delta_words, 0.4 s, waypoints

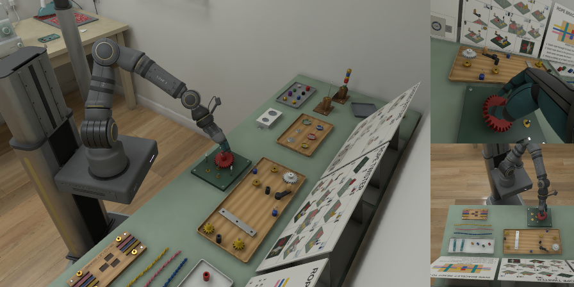R 43 744 857, 39 90 18, 37 2 -93, 13, tips 13 21 105, 13 57 105, 6 37 63. Base. Camera 826, 0 65 76, 100 0 0

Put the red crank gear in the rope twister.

R left 31 up 14 near 34 tipaway 12 cw 4 tipright 1 open 4t500497500i500503500m500500500 B500501500
